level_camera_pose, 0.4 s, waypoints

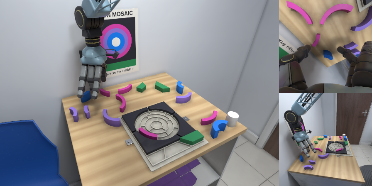R -187 385 669, 0 100 -4, -16 -4 -99, 86, tips 0 -60 176, 30 121 160, 0 50 178, -30 121 161. Base. Camera 470, 0 55 84, 100 1 0
R453596417500600496484496401086t500500500i500500500m500500500r500500500 B500500500

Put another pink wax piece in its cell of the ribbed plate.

R454596419500600497475497403056t500514496i500505496m500482482r500504496
